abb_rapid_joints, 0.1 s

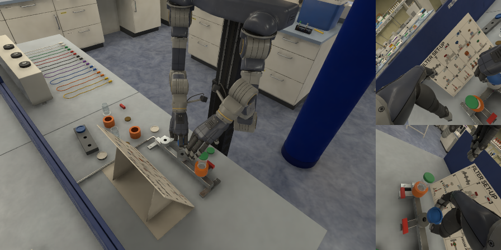R joints -43 21 -5 91 2 -75 0, 392 148 160, 0 -1 -100, 66 75 0, 40, tips 16 18 125, 24 73 125, 7 72 125, -10 43 56, -22 42 51. L joints 42 29 -17 115 33 -108 -21, 442 300 292, 0 0 -100, -96 27 0, 96, tips 15 12 123, 21 -106 124, 4 -106 125, -13 -107 122, -28 -104 102. Torso joints 766. Base. Camera 874 627 895, -53 -50 -68, -71 70 4
T_ROB_R: MoveAbsJ [-43.2,20.8,-4.9,91.0,1.6,-74.9,-0.1], vmax, fine, tool0;
T_ROB_R: g_MoveTo 40.2;
T_ROB_R: Set_thumb [16.0,17.6,124.6];
T_ROB_R: Set_index [24.0,73.2,125.2];
T_ROB_R: Set_middle [6.6,72.5,124.7];
T_ROB_R: Set_ring [-10.1,43.4,55.8];
T_ROB_R: Set_little [-21.7,41.9,50.9];
T_ROB_L: MoveAbsJ [42.3,28.7,-17.3,114.7,33.2,-108.1,-20.6], vmax, fine, tool0;
T_ROB_L: g_MoveTo 96.0;
T_ROB_L: Set_thumb [15.1,12.0,123.1];
T_ROB_L: Set_index [21.1,-105.7,124.2];
T_ROB_L: Set_middle [4.0,-106.2,125.3];
T_ROB_L: Set_ring [-12.5,-106.9,121.6];
T_ROB_L: Set_little [-28.1,-104.4,102.2];
Set_torso [765.6];
Set_base [0.0,0.0,0.0];

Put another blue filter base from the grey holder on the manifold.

T_ROB_R: MoveAbsJ [-43.2,20.4,-5.1,89.9,2.5,-73.0,-1.2], vmax, fine, tool0;
T_ROB_R: g_MoveTo 25.5;
T_ROB_R: Set_thumb [16.0,32.6,121.6];
T_ROB_R: Set_index [22.9,64.9,123.6];
T_ROB_R: Set_middle [6.5,66.4,123.1];
T_ROB_R: Set_ring [-10.3,43.7,55.6];
T_ROB_R: Set_little [-21.1,41.0,51.6];
Set_base [0.0,0.1,0.0];
